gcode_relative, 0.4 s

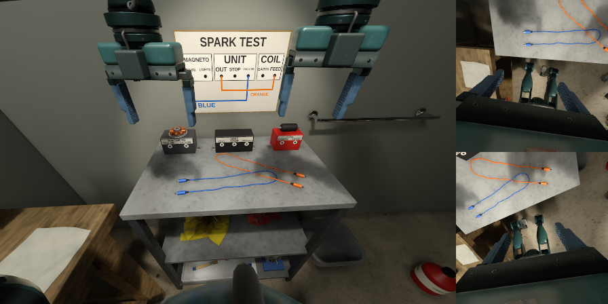R 404 -120 311, 1 0 -100, -2 -100 0, 91. L 383 164 293, 0 0 -100, 0 -100 0, 110. Camera 116 8 418, 80 7 -59, 9 -100 0

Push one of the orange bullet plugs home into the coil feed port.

T1 G91 G1 X20.5 Y-12.9 Z-29.8 A0.1 B-2.5 C-13.7 S33.2
